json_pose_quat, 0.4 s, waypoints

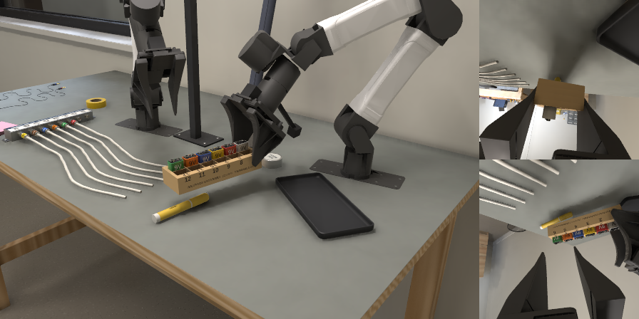R 299 -39 155, 40 57 -72, -81 59 2, 45. L 240 123 70, 65 -28 -71, 42 91 3, 62. Camera 972 535 429, -79 -46 -40, -51 86 0
{"right": {"position": [0.299, -0.039, 0.155], "rotation": [0.327, -0.418, 0.829, 0.176], "gripper": 0.045}, "left": {"position": [0.240, 0.123, 0.070], "rotation": [0.376, 0.205, 0.901, -0.067], "gripper": 0.062}}

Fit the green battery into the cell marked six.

{"right": {"position": [0.287, -0.051, 0.163], "rotation": [0.320, -0.419, 0.832, 0.173]}, "left": {"position": [0.285, 0.165, 0.055], "rotation": [0.383, 0.063, 0.921, -0.008], "gripper": 0.052}}
